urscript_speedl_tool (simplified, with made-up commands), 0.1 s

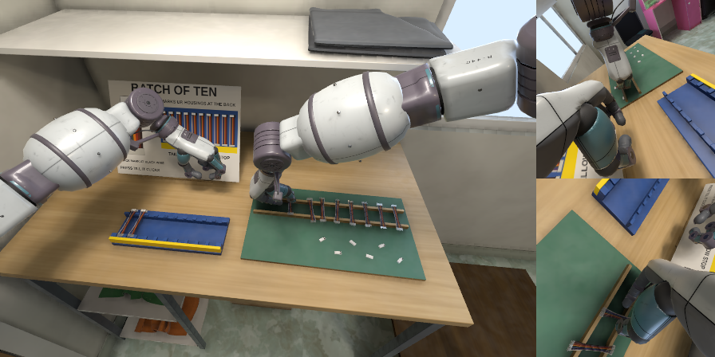R 46 589 487, 59 78 20, -80 54 27, 12, tips 21 34 153, 23 80 154, 9 54 86. L -184 553 542, 7 100 0, -99 7 10, 9, tips 24 -37 133, 26 -79 135, 9 -54 93. Base. Head 0 46. Camera 631, 0 72 70, 100 0 0

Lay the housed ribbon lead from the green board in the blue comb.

right: speedl(in_tool([-0.035, -0.035, -0.101, 0.00, 0.00, 0.00]), a=5)
right: rq_move(230)
right: set_thumb([0.000, 0.000, 0.000])
right: set_index([0.000, 0.000, 0.000])
right: set_middle([0.000, 0.000, 0.000])
left: speedl(in_tool([0.000, 0.000, 0.000, 0.00, 0.00, 0.00]), a=5)
left: rq_move(234)
left: set_thumb([0.000, 0.000, 0.000])
left: set_index([0.000, 0.000, 0.000])
left: set_middle([0.000, 0.000, 0.000])
set_base([0.000, 0.000, 0.00])
set_head([0.00, 0.00])
